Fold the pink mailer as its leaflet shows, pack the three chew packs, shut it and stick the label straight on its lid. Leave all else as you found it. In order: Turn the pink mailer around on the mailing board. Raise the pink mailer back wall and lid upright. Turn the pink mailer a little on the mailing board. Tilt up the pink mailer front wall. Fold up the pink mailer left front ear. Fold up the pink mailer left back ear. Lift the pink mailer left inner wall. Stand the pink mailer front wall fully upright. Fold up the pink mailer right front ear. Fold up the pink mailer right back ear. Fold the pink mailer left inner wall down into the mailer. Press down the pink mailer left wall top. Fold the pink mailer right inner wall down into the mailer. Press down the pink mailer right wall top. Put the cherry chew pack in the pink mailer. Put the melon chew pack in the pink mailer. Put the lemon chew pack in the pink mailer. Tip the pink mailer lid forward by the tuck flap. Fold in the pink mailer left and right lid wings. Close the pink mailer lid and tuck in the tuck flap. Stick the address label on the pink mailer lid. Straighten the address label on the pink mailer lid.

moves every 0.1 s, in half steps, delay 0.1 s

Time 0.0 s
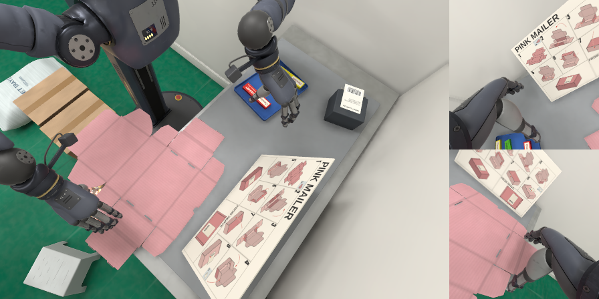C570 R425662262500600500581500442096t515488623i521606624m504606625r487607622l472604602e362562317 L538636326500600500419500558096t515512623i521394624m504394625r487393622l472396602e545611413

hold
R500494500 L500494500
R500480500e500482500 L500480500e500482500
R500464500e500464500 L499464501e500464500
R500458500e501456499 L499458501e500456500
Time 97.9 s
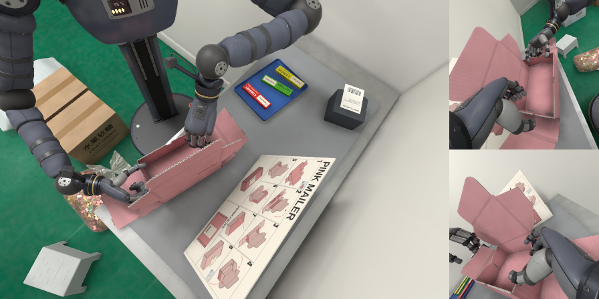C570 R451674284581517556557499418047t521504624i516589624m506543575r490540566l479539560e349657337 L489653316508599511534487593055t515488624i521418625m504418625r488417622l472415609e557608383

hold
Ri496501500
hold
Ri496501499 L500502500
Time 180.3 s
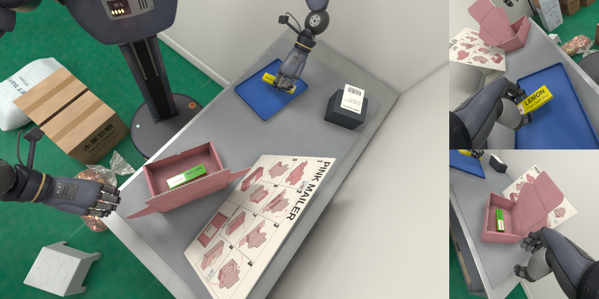C570 R430653267509600500599491488040t515519624i521574625m504574625r487575622l473577609e337620310 L558674378500600501545499589029t516474624i521430625m504430625r487432622l473432609e558579460

L448486444500470500500e510500481
L449488449499472501500e511504479
L452490452499474501500
L455490452499474501500
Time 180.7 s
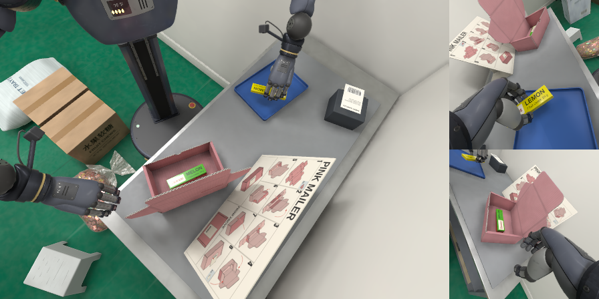C570 R430653267509600500599491488040t515519624i521574625m504574625r487575622l473577609e337620310 L547672367500600501526499597029t516474624i521430625m504430625r487432622l473432609e560581456

L452488446500472500500
L443486436500466500500
L437484425500460500500
L434482422499458499500
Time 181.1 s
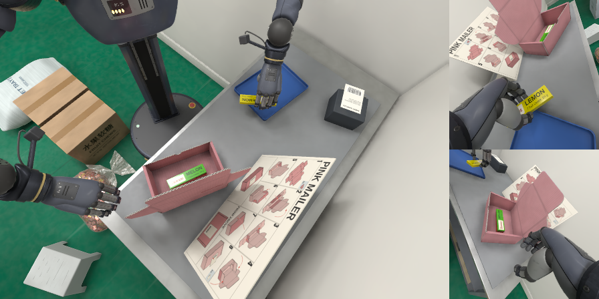C570 R430653267509600499599491488040t515519624i521574625m504574625r487575622l473577609e337620310 L535669354499600501502499600029t516474624i521430625m504430625r487432622l473432609e561604452

L434482422499458499500
L432484424500460500500
L431484422500462500500
L428486422501464499500
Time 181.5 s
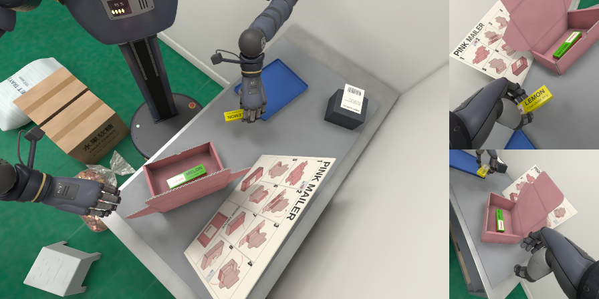C570 R430653267509600499599491488040t515519624i521574625m504574625r487575622l473577609e337620310 L521665337499600500473500596029t516474624i521430625m504430625r487432622l473432609e554636429

L427488420501472499500
L426494419500486500500
L427498418500496500500e445526383
L427500418e444514392
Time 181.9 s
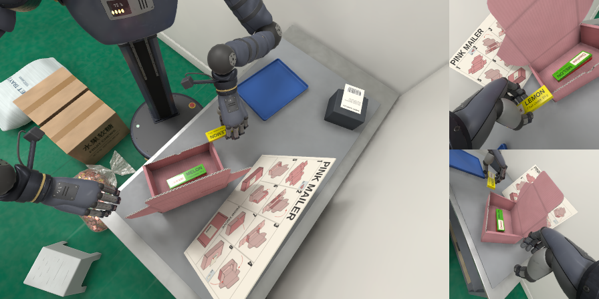C570 R430653267509600500599491488040t515519624i521574625m504574625r487575622l473577609e337620310 L506664319500600500460499592029t516474624i521430625m504430625r487432622l473432609e541648401

L426498416e441506400
L426500416e436500407
L427500415e436496412
L429502416e434490419
